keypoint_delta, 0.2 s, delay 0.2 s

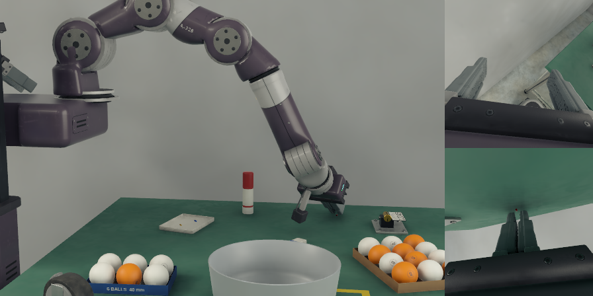R 259 343 1320, 44 61 66, -83 1 56, 7. L -509 83 1554, 69 61 38, 52 -5 -85, 94. Base. Camera 365, 0 16 99, 100 0 0

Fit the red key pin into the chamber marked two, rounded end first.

R500505500503499497496499502 L500500500500500500500500500 B500500500
